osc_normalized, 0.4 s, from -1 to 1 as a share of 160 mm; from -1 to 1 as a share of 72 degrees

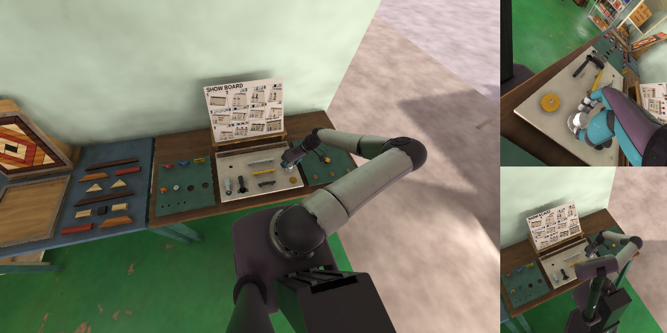R 427 -172 929, 1 -1 -100, -10 99 -1, 33, tips 14 23 124, 24 71 126, 6 71 126, -10 40 66, -22 39 59. Base. Head -12 60. Camera 7 138 1752, 49 -10 -87, -20 -98 0

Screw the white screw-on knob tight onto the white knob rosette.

[0.001, -0.010, 0.002, 0.000, -0.004, 0.615, 0.33, 0.000, 0.000, 0.000, 0.000, 0.000, 0.000, 0.000, 0.000, 0.000, 0.000, 0.000, 0.000, 0.000, 0.000, 0.000, 0.000, 0.000, 0.000, 0.000, 0.000]
